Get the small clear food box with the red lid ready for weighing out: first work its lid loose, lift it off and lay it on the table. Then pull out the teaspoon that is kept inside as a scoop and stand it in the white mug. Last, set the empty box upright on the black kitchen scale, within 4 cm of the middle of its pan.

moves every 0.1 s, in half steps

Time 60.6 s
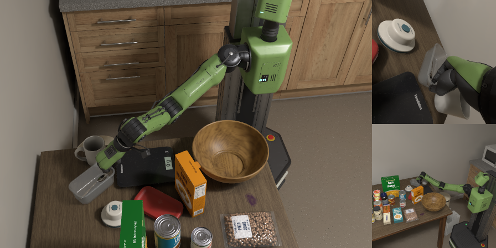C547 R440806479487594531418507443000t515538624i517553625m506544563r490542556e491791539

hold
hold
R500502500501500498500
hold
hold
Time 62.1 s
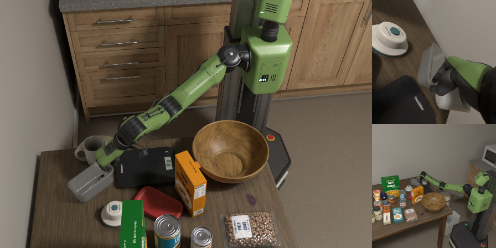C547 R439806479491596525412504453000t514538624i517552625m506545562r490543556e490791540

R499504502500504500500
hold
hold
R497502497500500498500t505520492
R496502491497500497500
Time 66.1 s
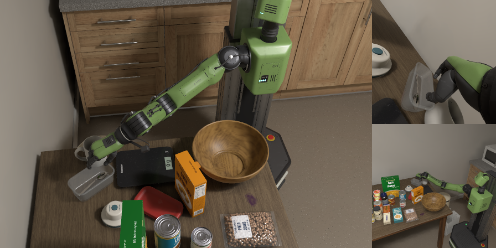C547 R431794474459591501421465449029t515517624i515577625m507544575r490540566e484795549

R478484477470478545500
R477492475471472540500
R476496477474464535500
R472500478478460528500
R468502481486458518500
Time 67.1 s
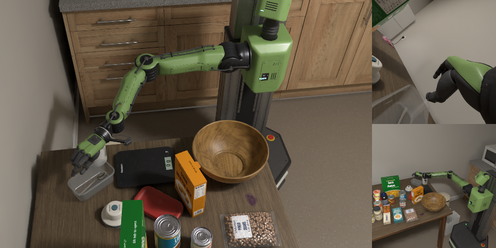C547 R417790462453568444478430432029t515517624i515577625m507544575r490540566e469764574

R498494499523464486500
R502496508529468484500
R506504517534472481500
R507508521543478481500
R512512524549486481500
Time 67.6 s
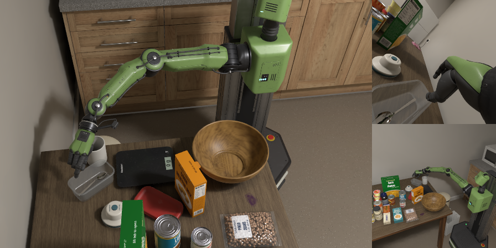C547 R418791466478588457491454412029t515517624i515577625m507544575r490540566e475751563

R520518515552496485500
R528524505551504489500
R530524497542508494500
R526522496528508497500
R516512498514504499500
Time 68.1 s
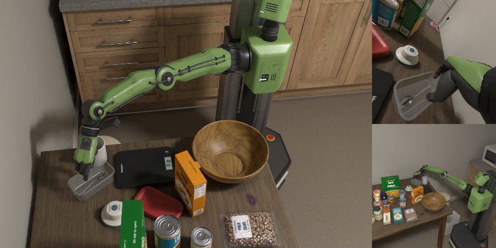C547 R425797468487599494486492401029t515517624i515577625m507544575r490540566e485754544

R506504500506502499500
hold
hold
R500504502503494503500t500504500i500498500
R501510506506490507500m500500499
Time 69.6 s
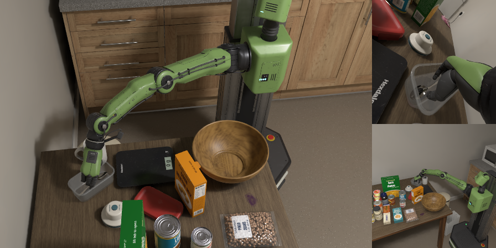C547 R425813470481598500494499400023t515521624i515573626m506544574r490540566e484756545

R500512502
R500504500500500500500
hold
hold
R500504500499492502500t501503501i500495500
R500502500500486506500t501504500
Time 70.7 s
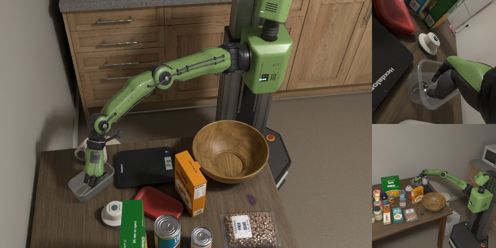C547 R426814470472596495512498401013t515527625i515565626m506544574r490540566e483754547

Rt500507498i501492498m500500498r500500498
Rt500501500i499500500m500500501r500500501
R502500500m500500501r500500501
hold
Rt500503500i501496500
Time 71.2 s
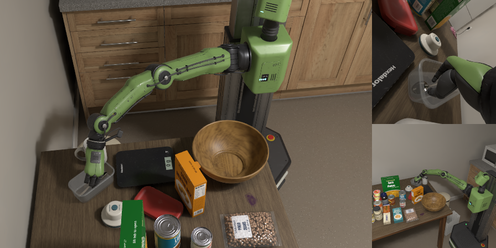C547 R426814470471596495514499401010t515529624i515564626m506544575r490540566e482754547

Rt500505500
Ri501494500
Rt499504500i500495500
Rt500504500i500495500
Rt500504500i501495500
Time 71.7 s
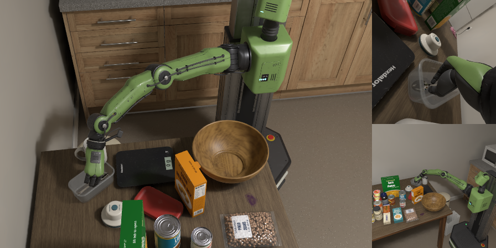C547 R426814470471596495514499401001t515535624i516557626m506544575r490540566e482754547

Rt500501500i500498500
Rt501504499i501494498m500500499r500500499
Rt501509497i501490496m500500497r500500497
Rt501511496i502489495
Rm500500497r500500497
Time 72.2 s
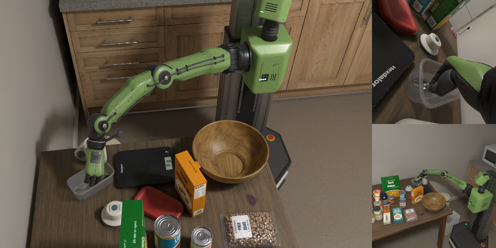C547 R426814470471596495514499401000t515538624i517552624m506544572r490540564e482754548

Rt501509497i501492497m500500497r500500497
Rm500500497r500500497
Rt500499502i499502502m500500504r500500504
Rt500500502i500501502
R500498500t500502501i500500501
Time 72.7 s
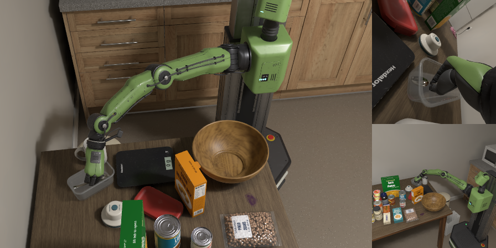C547 R426814470471596495514499401000t515539624i516553626m506543573r490540565e482754548

R500492500r500500501
R500486500500500498500t501507498i501494498m500500499r500500499
R500484500t501510496i501490496m500500497r500500497
R500482500t501513495i502487495
R502480500502498500500m500500497r500500497
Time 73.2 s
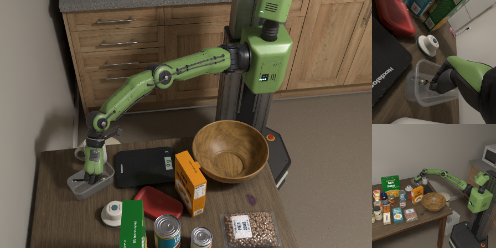C547 R425812470472596494514498401000t515541624i517551625m506544573r490540564e483754547

R502476500m500500497r500500497
R500468500501500498500t502511496m500500497
R500460500m500500497r500500497
R502452500t502509497i502491497m500500497r500501497
R502446500t501506498i501494498m500500497
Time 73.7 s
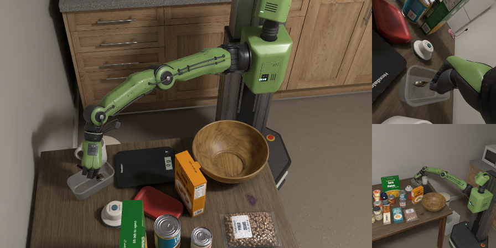C547 R426802470473596495514499401000t514541624i517551625m507544568r490541560e484753545

R500446500t501504499i501495499m500500497
R502454501500500502500m500500499r500501500
R502472501
Rt501507498i500494498m500500501
R500500500t501508498
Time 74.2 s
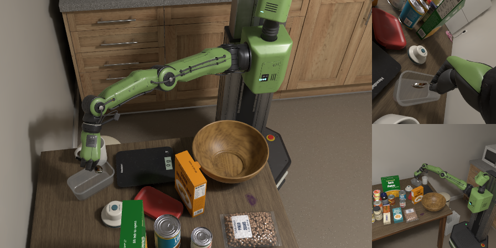C547 R426793470473596495515500401000t514539625i517550625m507544566r490542559e486753543

Ri501494498
R500498500r500500501
R500488500e500490500
R500472500e500474500
R502456500e500460500
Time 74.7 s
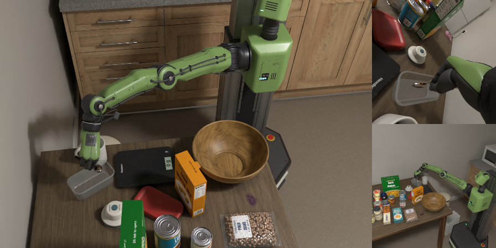C547 R426790470472596495514499401000t514540625i517550625m507544566r490542560e486750543

R502446500e501456498
R500446500e501456498
R500454500e500456500
R500460500e500456500
R500470500e499458502
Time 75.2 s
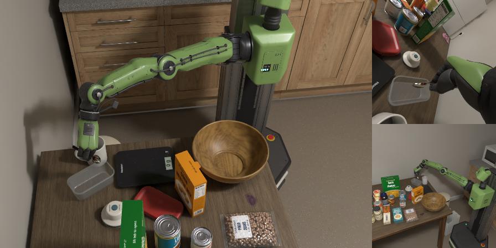C547 R426777470472596495514499401000t514540625i517550625m507544566r490542560e486738543

R500484500
hold
hold
hold
hold
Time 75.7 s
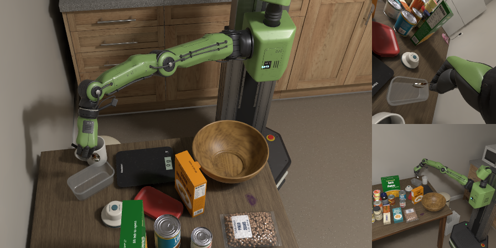C547 R426775470472596495514499401000t514540625i517550625m507544566r490542560e486735543

R497496513500494500500
R493496529500486500500
R487498547500478500500
R484500560500472500500
R483504564500472500500
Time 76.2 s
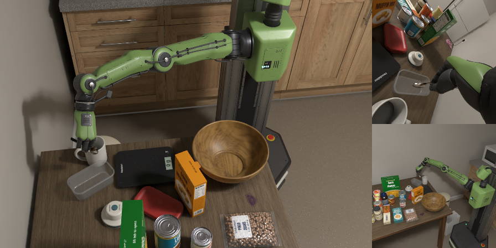C547 R424775477473596492526500403000t514540625i517550625m507544566r490542560e482735549

R483506564500474500500
R485510564500476500500
R486516559500478500500
R492528543500482500500
R502538524500484500500
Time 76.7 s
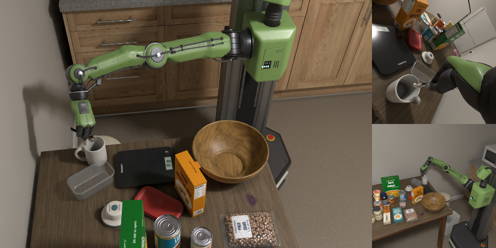C547 R419778492475596486547499412000t514540625i517550625m507544566r490542560e477738557

R507538511498482500500
R510534508493476504500
R511530510489472505500
R511528512485470506500
R511528510483472506500
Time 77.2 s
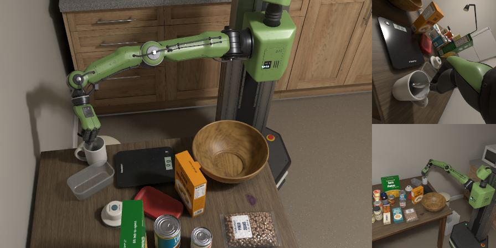C547 R421788496477593473567495426000t514540625i517550625m507544566r490542560e474741563

R509526510485476506500
R507524511486480503500
R507520511486484503500
R504518509488488503500
R504514507492492502500
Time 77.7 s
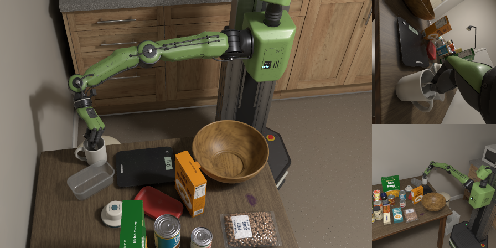C547 R423794497479588458578489439000t514540625i517550625m507544566r490542560e471745568

R503506503496496501500
R502502500498498500500
hold
hold
Rt501506498i500497499m500500502r500499501
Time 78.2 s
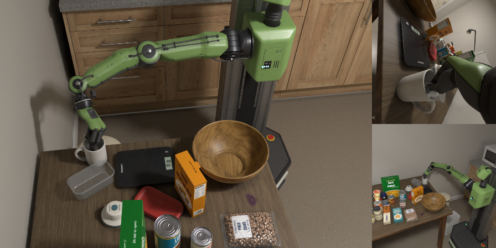C547 R423795498480587455580488441000t514540625i517550625m507544566r490542560e471746569

Rt501503499i500499500m500500505r500499504
Rt501497500i499505501m500500506r500499505
Rt501489500i498513501m500500505
Rt501488500i498517501m500500503r500499503
Ri499511499
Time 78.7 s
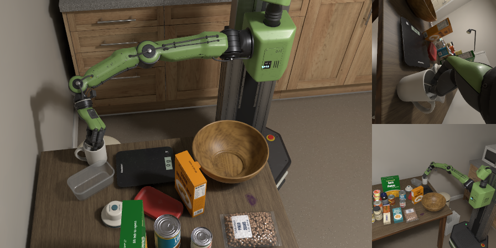C547 R423795498480587455580488441005t515532625i515561626m507544573r490541565e471746569

Ri500505499m500500501
hold
hold
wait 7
R500480500500500498500t500497500i500503500
R500460500
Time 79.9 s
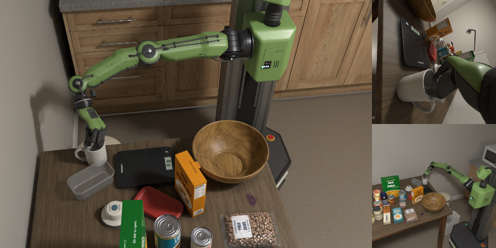C547 R423794498480587455580488441013t515527625i515566625m507544574r490540566e471745569

R502438500501498498500
R505428495502500500500
R512434466504506501500
R523452434509512504500
R534480413513514509500
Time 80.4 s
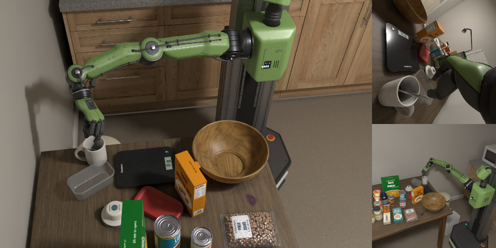C547 R426779491478589459578490438017t515525625i515569625m507544574r490540566e474737563

R539508408513514511500
R538534414514516513500
R538550420512518514500
R538560429507518511500
R536560439500518510500
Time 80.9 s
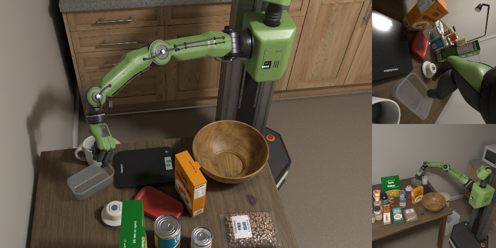C547 R435787470464589473568506427017t515525625i515569625m507544574r490540566e481732552

R527548458496512509500
R518534475496508507500
R510518489
hold
hold
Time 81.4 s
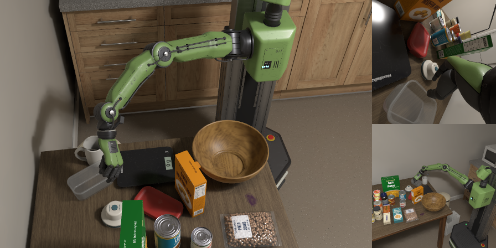C547 R439795463458587474562507422017t515525625i515569625m507544574r490540566e483731549

hold
hold
R498508499503498505500
R493516496507498513500
R486526493509498518500
R481534490508500523500
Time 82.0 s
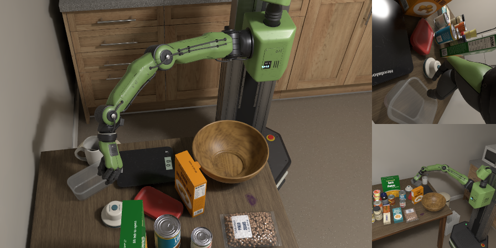C547 R438798463451584477562515423017t515525625i515569625m507544574r490540566e484732546

R479538491503504522500
R482534492499508519500
R484528494498508515500
R488522495499506511500
R493514498
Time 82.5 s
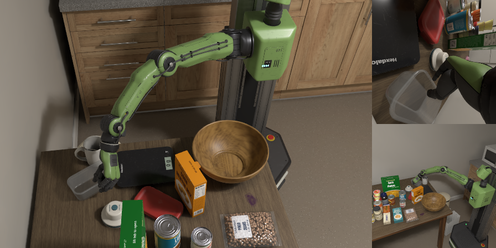C547 R433806461438576481555525420017t515525625i515569625m507544574r490540566e486735542

R496504499500502502500
hold
hold
Rt500506500i500496500
Rt500507500i500495500
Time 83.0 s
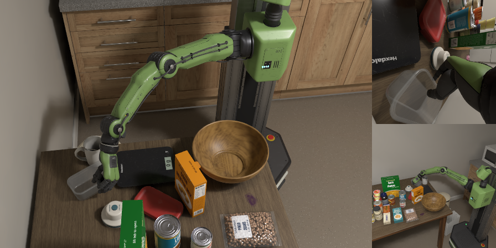C547 R432807461437576481554526420016t515525625i515568626m507544574r490540566e487736542

Ri500495500
Rt500505500i500495500
Rt500505500i500495500
Rt500505500i500495500
Rt500505500i501494500
